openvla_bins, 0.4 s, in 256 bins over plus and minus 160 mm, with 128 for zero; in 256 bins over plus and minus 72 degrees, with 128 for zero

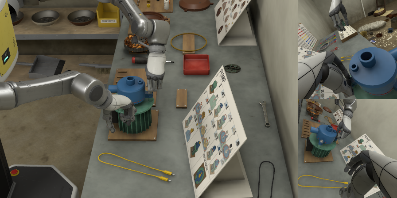R -97 84 1614, 5 81 59, 75 -42 52, 44, tips 14 21 134, 25 80 135, 6 81 135, -11 43 71. L 5 -31 1869, -8 80 60, -2 -60 80, 0, tips 18 -40 123, 20 -59 124, 7 -47 74, -11 -45 66. Base. Camera 1246, -4 -81 -59

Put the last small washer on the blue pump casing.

128 128 128 128 128 128 108 128 128 128 128 128 128 128 128 128 128 128 128 128 127 127 128 128 128 0 128 128 128 128 128 128 128 128 128 128 128 128 128 128 128
